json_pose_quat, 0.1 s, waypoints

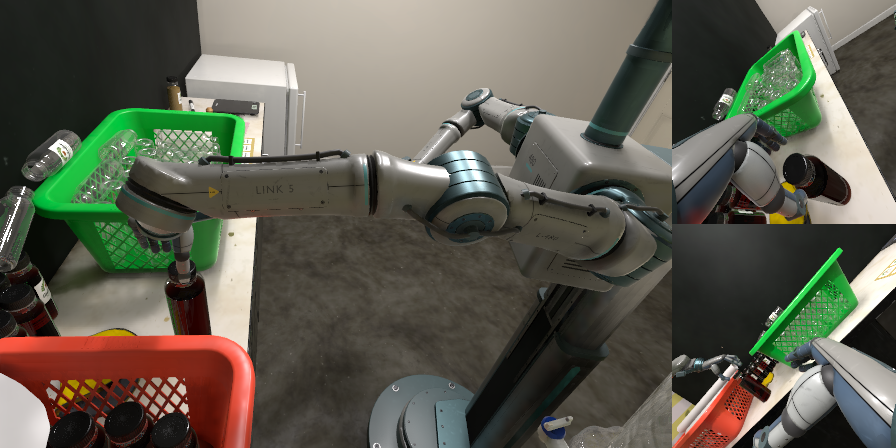R 473 -110 152, 19 98 -1, 98 -19 -1, 93, tips 15 -10 122, 21 103 119, 4 105 123, -12 106 119, -28 101 99. L 728 270 215, 2 -1 -100, -63 78 -2, 67, tips 15 -6 122, 21 -88 123, 4 -88 123, -13 -88 120, -27 -87 105. Camera 457 678 635, 5 -81 -58, -98 -15 12
{"right": {"position": [0.473, -0.110, 0.152], "rotation": [0.450, -0.550, -0.450, -0.541], "gripper": 0.093, "thumb": [0.015, -0.010, 0.122], "index": [0.021, 0.103, 0.119], "middle": [0.004, 0.105, 0.123], "ring": [-0.012, 0.106, 0.119], "little": [-0.028, 0.101, 0.099]}, "left": {"position": [0.728, 0.270, 0.215], "rotation": [0.009, -0.334, 0.942, -0.008], "gripper": 0.067, "thumb": [0.015, -0.006, 0.122], "index": [0.021, -0.088, 0.123], "middle": [0.004, -0.088, 0.123], "ring": [-0.013, -0.088, 0.120], "little": [-0.027, -0.087, 0.105]}}

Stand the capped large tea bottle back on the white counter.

{"right": {"position": [0.472, -0.111, 0.153], "ring": [-0.012, 0.106, 0.120], "little": [-0.028, 0.101, 0.098]}, "left": {"position": [0.717, 0.269, 0.232], "rotation": [0.006, -0.328, 0.945, -0.006], "gripper": 0.093, "thumb": [0.015, 0.010, 0.122], "index": [0.021, -0.103, 0.119], "middle": [0.004, -0.104, 0.123], "ring": [-0.013, -0.104, 0.120], "little": [-0.028, -0.100, 0.099]}}
